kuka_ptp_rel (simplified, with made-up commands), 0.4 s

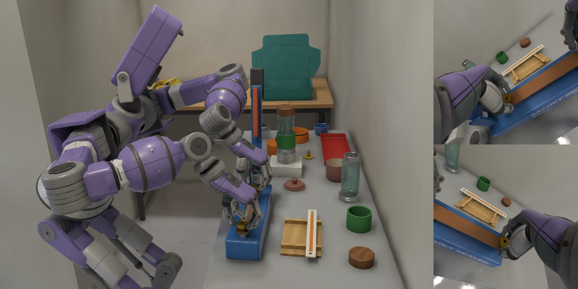R joints 134 69 -92 115 70 -70 49, 545 -265 101, -1 0 -100, 100 3 -1, 28, tips 15 25 124, 25 68 126, 7 67 126, -10 42 56. L joints 142 11 -99 102 69 -85 98, 525 -67 101, 0 1 -100, -100 -9 0, 28, tips 14 -24 125, 24 -68 125, 6 -68 126, -10 -41 59. Torso joints 298. Base. Camera 828 -1175 682, -32 87 -37, 95 32 -6

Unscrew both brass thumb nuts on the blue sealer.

R: PTP_REL {A1 0.08, A2 -7.45, A3 -0.85, A4 0.84, A5 -7.68, A6 -18.37, A7 31.62}
R: GRIP(28.7)
R: SET_index({index_x -1.0, index_y 0.6, index_z 0.1})
R: SET_middle({middle_x 0.0, middle_y 1.9, middle_z 0.0})
R: SET_ring({ring_x 0.0, ring_y -1.8, ring_z 7.5})
L: PTP_REL {A1 -2.95, A2 8.30, A3 2.02, A4 3.12, A5 0.34, A6 16.15, A7 -28.72}
L: GRIP(27.8)
L: SET_thumb({thumb_x 0.8, thumb_y -1.4, thumb_z 0.0})
L: SET_index({index_x -1.0, index_y -1.2, index_z 0.0})
L: SET_ring({ring_x 0.1, ring_y -0.2, ring_z 3.8})
SET_torso({t1 1.5})
